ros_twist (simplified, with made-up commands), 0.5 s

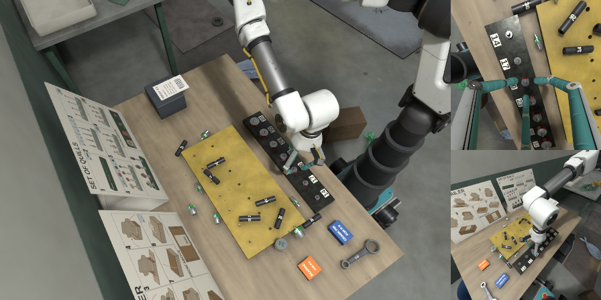R 357 -127 62, 2 -1 -100, 64 -77 2, 39, tips 0 -25 199, 22 13 200, -22 13 200. Base. Camera 765 130 946, -25 -43 -87, -82 57 -4

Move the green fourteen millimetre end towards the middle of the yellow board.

twist: {linear: {x: 0.061, y: 0.060, z: 0.043}, angular: {x: 0.37, y: -0.27, z: -1.75}}
gripper: {position: 0.040}
thumb: {thumb_x: 0.000, thumb_y: 0.000, thumb_z: 0.000}
index: {index_x: 0.000, index_y: 0.000, index_z: 0.000}
middle: {middle_x: 0.000, middle_y: 0.000, middle_z: 0.000}
cmd_vel: {linear: {x: 0.000, y: 0.000}, angular: {z: 0.000}}
